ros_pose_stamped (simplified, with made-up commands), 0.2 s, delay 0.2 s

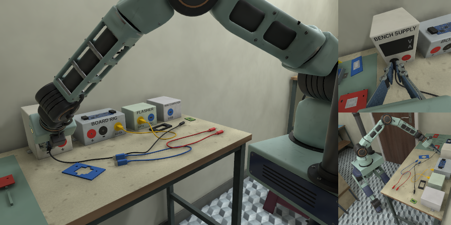R 479 594 57, 77 19 -61, 25 -97 2, 11. Camera -279 525 340, 88 -39 -28, -42 -91 -4
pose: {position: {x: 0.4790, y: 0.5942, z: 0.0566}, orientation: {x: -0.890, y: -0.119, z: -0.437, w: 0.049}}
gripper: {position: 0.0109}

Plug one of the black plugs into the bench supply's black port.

pose: {position: {x: 0.4889, y: 0.5955, z: 0.0598}, orientation: {x: -0.886, y: -0.118, z: -0.444, w: 0.052}}
gripper: {position: 0.0000}
